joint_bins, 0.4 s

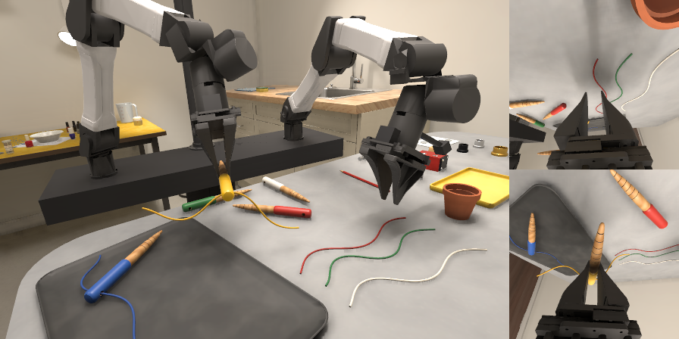R joints 36 19 95 44 112 48, 419 -80 127, 50 -10 -86, 27 96 5, 15. L joints 6 53 54 67 64 -78, 550 209 55, 3 -45 -89, 100 8 0, 24. Camera 899 -231 312, -86 38 -34, 43 90 -6

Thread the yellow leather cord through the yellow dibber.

99 116 144 143 137 159 33 128 130 125 129 128 126 81
